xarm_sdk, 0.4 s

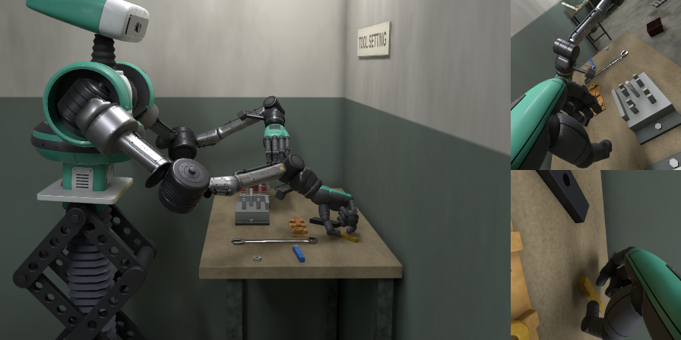R 645 -119 8, 30 -51 -81, 86 51 -1, 11, tips 17 28 107, 18 65 107, 6 43 74, -10 41 66, -22 39 59. L 471 199 136, -1 -26 -97, 1 97 -26, 39, tips 15 -20 124, 21 -74 125, 4 -74 125, -12 -75 122, -27 -77 109. Base. Camera 374 -1639 442, 3 98 -17, 100 -3 0
right.set_servo_cartesian([645.2, -119.2, 8.3, -179.6, 36.0, 121.0])
right.set_gripper_position(98)
right.move_thumb(17.4, 28.2, 106.6)
right.move_index(17.6, 65.4, 107.3)
right.move_middle(6.4, 43.2, 74.4)
right.move_ring(-9.8, 40.5, 65.8)
right.move_little(-21.5, 38.7, 59.5)
left.set_servo_cartesian([470.7, 198.5, 136.2, -165.1, -0.2, 179.6])
left.set_gripper_position(347)
left.move_thumb(14.5, -19.9, 124.0)
left.move_index(21.0, -73.8, 124.9)
left.move_middle(4.1, -74.3, 125.1)
left.move_ring(-12.4, -75.0, 121.7)
left.move_little(-27.3, -76.9, 109.3)
base.move(0.0, 0.0, 0.0)

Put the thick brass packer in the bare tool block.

right.set_servo_cartesian([644.7, -119.1, -5.2, -179.7, 36.0, 121.0])
right.set_gripper_position(100)
right.move_thumb(17.4, 27.4, 106.1)
right.move_index(17.6, 65.6, 107.3)
right.move_middle(6.3, 43.3, 75.0)
right.move_ring(-10.5, 40.5, 66.0)
right.move_little(-21.3, 38.6, 59.4)
left.set_servo_cartesian([470.6, 198.6, 136.3, -165.1, -0.2, 179.6])
left.set_gripper_position(350)
left.move_thumb(15.2, -20.2, 124.1)
left.move_index(20.9, -73.4, 125.3)
left.move_middle(4.1, -74.5, 125.1)
left.move_ring(-12.4, -75.3, 121.6)
left.move_little(-27.3, -77.4, 109.3)
base.move(0.1, 0.0, 0.0)
